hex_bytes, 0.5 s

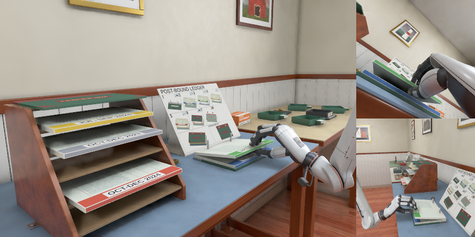R 276 286 1018, -67 26 69, -18 -97 18, 5, tips 19 37 180, 29 64 168, 7 63 164, -16 68 165, -39 81 155. Base. Camera 351, 0 18 98, 100 2 0

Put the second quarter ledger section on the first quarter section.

8097A96AC8E5802805C9E81879F7DA80B92A8557F390A86C7F38D78327F38D8800800800800
